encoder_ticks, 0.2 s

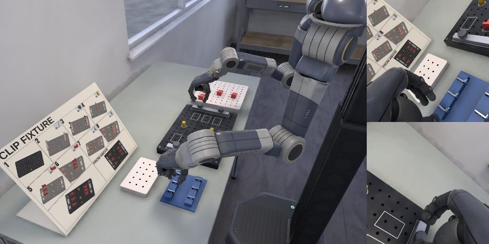R joints -4 13 -27 94 -13 -74 32, 488 -50 70, -1 0 -100, 100 0 -1, 31, tips 15 24 124, 24 70 125, 6 70 125, -10 40 66, -21 39 60. L joints 60 21 -12 86 39 -93 -67, 410 435 81, 0 0 -100, -90 43 0, 20, tips 15 -29 124, 24 -64 125, 6 -64 125, -10 -40 66, -22 -39 59. Torso joints 724. Base. Camera 196 962 709, 28 -76 -59, -94 -35 1
2005,2201,1746,3114,1905,1204,2408,31,15,24,124,24,70,125,6,70,125,-10,40,66,-21,39,60,2727,2282,1917,3026,2494,992,1286,20,15,-29,124,24,-64,125,6,-64,125,-10,-40,66,-22,-39,59,724,0,0,2048

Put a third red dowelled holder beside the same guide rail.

2076,2178,1787,3135,1949,1230,2297,31,15,24,124,24,69,125,6,70,126,-10,40,66,-21,39,60,2726,2282,1917,3026,2493,992,1286,20,15,-30,124,24,-64,125,6,-64,125,-10,-40,66,-21,-40,59,724,0,0,2048
